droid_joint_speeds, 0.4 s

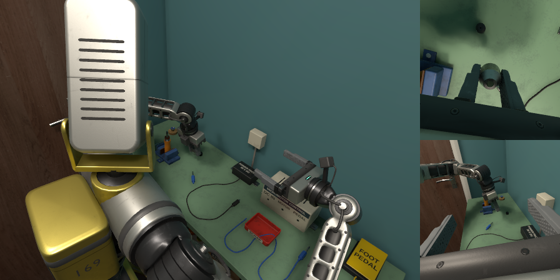R joints 35 33 -10 105 -62 76 -52, 428 -104 299, 0 100 -7, 99 0 10, 110. L joints 75 65 -82 114 -110 80 60, 446 286 80, 25 4 -97, 17 -99 1, 29. Torso joints 397. Base. Camera -71 -407 766, 53 61 -59, 79 -62 6

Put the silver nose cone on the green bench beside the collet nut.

[0.00, 0.00, 0.00, 0.00, 0.00, 0.00, 0.00, 0.00, -0.01, -0.34, -0.27, -0.65, 0.39, 0.00, -2.20, 1.00, 0.001, 0.000, 0.000, 0.000]
